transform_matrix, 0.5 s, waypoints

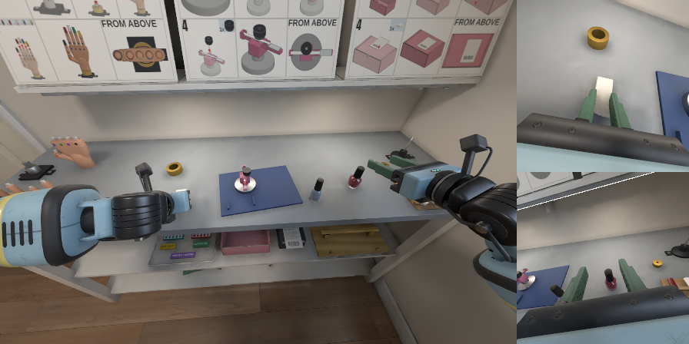R 560 -325 923, 93 20 -31, 22 -98 1, 56. L 559 224 799, 71 10 -69, 15 -99 0, 24. Base. Head -1 43. Camera 229 -2 1208, 73 -2 -68, -3 -100 0
right matrix: 0.302 0.216 0.929 0.560 0.072 -0.976 0.204 -0.325 0.951 0.005 -0.310 0.923; gripper: 0.056
left matrix: 0.686 0.148 0.712 0.559 0.105 -0.989 0.104 0.224 0.720 0.003 -0.694 0.799; gripper: 0.024
base: 0.000 0.000 0.000
head: -0.026 0.752

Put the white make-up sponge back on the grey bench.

right matrix: 0.292 0.319 0.902 0.553 0.104 -0.948 0.301 -0.301 0.951 0.006 -0.310 0.903
left gripper: 0.042
head: -0.027 0.749
